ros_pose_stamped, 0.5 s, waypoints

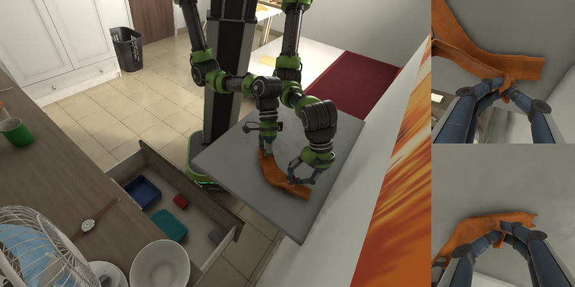R 561 115 911, 0 17 -99, -100 -2 0, 0, tips 0 -10 145, 12 4 146, -12 4 146. L 687 192 912, 8 -25 -96, 58 80 -17, 0, tips 0 7 145, 12 -7 145, -12 -6 147. Base. Camera 1072 -115 1487, -68 6 -73, 1 100 7
right_pose: {position: {x: 0.5610, y: 0.1152, z: 0.9109}, orientation: {x: -0.713, y: 0.697, z: 0.059, w: 0.058}}
right_gripper: {position: 0.0000}
right_thumb: {thumb_x: 0.0000, thumb_y: -0.0100, thumb_z: 0.1447}
right_index: {index_x: 0.0115, index_y: 0.0037, index_z: 0.1457}
right_middle: {middle_x: -0.0115, middle_y: 0.0040, middle_z: 0.1463}
left_pose: {position: {x: 0.6868, y: 0.1922, z: 0.9116}, orientation: {x: 0.297, y: 0.945, z: -0.111, w: 0.075}}
left_gripper: {position: 0.0000}
left_thumb: {thumb_x: 0.0000, thumb_y: 0.0067, thumb_z: 0.1453}
left_index: {index_x: 0.0115, index_y: -0.0069, index_z: 0.1452}
left_middle: {middle_x: -0.0115, middle_y: -0.0059, middle_z: 0.1474}
base: {forward: 0.0000, left: 0.0000, turn_left: 0.000}

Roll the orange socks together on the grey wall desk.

right_pose: {position: {x: 0.5550, y: 0.1269, z: 0.8903}, orientation: {x: -0.720, y: 0.691, z: 0.047, w: 0.042}}
right_gripper: {position: 0.0001}
right_thumb: {thumb_x: 0.0000, thumb_y: 0.0101, thumb_z: 0.1344}
right_index: {index_x: 0.0115, index_y: -0.0114, index_z: 0.1383}
right_middle: {middle_x: -0.0115, middle_y: -0.0121, middle_z: 0.1380}
left_pose: {position: {x: 0.6793, y: 0.2058, z: 0.8905}, orientation: {x: 0.287, y: 0.950, z: -0.097, w: 0.079}}
left_gripper: {position: 0.0005}
left_thumb: {thumb_x: 0.0000, thumb_y: -0.0153, thumb_z: 0.1328}
left_index: {index_x: 0.0115, index_y: 0.0065, index_z: 0.1394}
left_middle: {middle_x: -0.0115, middle_y: 0.0137, middle_z: 0.1376}
base: {forward: -0.0001, left: -0.0002, turn_left: 0.000}
